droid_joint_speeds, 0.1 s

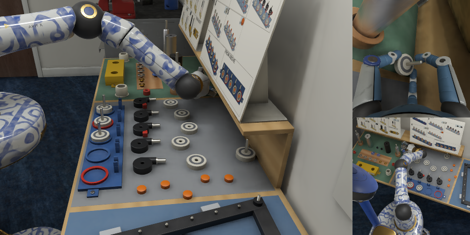R joints -29 79 -41 66 -51 -76 115, 720 300 39, 35 87 -35, 87 -16 47, 39, tips 0 -32 146, 15 8 142, -26 21 146. Torso joints 504. Base. Camera 490 -719 479, 12 86 -49, 99 -13 1

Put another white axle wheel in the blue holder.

[-0.20, -0.33, -0.10, 1.04, 0.26, -0.18, -0.35, 0.83, 0.000, -0.023, 0.010, 0.032, 0.023, 0.018, -0.023, 0.004, 0.019, 0.004, 0.000, 0.000, 0.00]
